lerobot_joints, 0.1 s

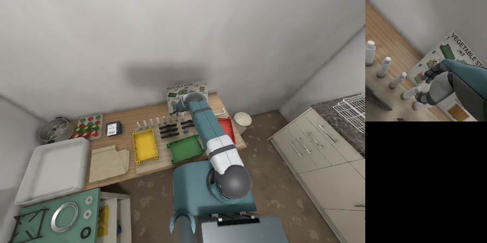R joints -15 82 68 -6 0, 701 184 142, 0 0 -100, 97 25 0, 37, tips 15 21 124, 24 72 126, 7 73 125. Torso joints 962. Base. Head -4 58. Camera 9 169 1080, 53 -3 -84, -6 -100 0
{"j1.pos": -14.7, "j2.pos": 81.9, "j3.pos": 67.5, "j4.pos": -6.3, "j5.pos": 0.0, "grip.pos": 38, "thumb_x.pos": 15.0, "thumb_y.pos": 20.7, "thumb_z.pos": 124.1, "index_x.pos": 23.7, "index_y.pos": 72.3, "index_z.pos": 125.6, "middle_x.pos": 6.8, "middle_y.pos": 72.7, "middle_z.pos": 125.2, "t1.pos": 962.5, "forward.pos": 0.0, "left.pos": 0.0, "turn_left.pos": 0.0, "pan.pos": -3.6, "tilt.pos": 57.6}

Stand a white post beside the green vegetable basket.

{"j1.pos": -14.6, "j2.pos": 82.5, "j3.pos": 66.9, "j4.pos": -6.3, "j5.pos": -0.1, "grip.pos": 37, "thumb_x.pos": 15.1, "thumb_y.pos": 21.7, "thumb_z.pos": 124.1, "index_x.pos": 23.6, "index_y.pos": 71.3, "index_z.pos": 125.6, "middle_x.pos": 6.8, "middle_y.pos": 72.7, "middle_z.pos": 125.2, "t1.pos": 962.4, "forward.pos": 0.1, "left.pos": 0.0, "turn_left.pos": 0.0, "pan.pos": -3.6, "tilt.pos": 57.6}
